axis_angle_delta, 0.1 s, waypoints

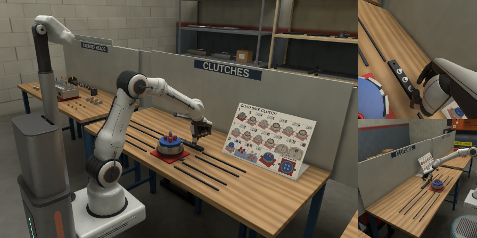R 695 101 39, 2 1 -100, 88 48 3, 8, tips 25 46 154, 25 88 156, 8 61 106, -14 57 93, -30 55 84. Base. Camera -380 -932 755, 62 69 -36, 75 -66 2

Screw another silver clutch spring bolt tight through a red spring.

position: -0.4 0.8 -1.3; rotation: 0.03 0.95 0.32 0.1; gripper: 0.7; thumb: 0.0 0.0 0.0; index: 0.0 0.0 0.0; middle: 0.0 0.0 0.0; ring: 0.0 0.0 -0.1; little: 0.1 0.0 0.0
base: 0.0 0.0 0.0
